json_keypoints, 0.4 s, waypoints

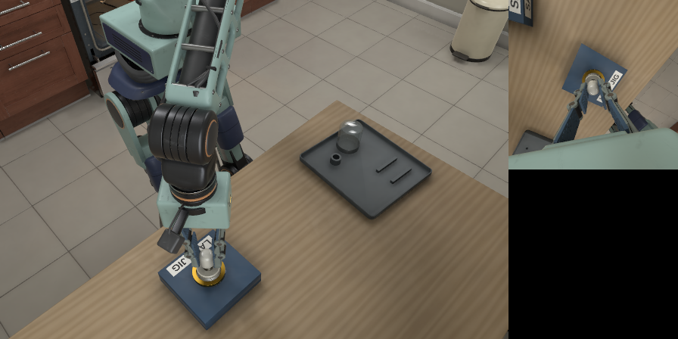R 520 -323 92, 0 0 -100, -73 -68 0, 24. Base. Camera 842 -527 729, -47 46 -75, 71 71 -1
{"arm": {"points": [519.7, -323.2, 211.7, 535.6, -307.8, 91.7, 503.8, -337.5, 91.6]}, "base": [0.0, 0.0, 0.000]}

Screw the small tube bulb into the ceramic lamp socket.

{"arm": {"points": [519.7, -323.2, 211.7, 533.7, -309.8, 91.7, 505.8, -335.6, 91.6]}, "base": [-0.1, 0.1, 0.000]}
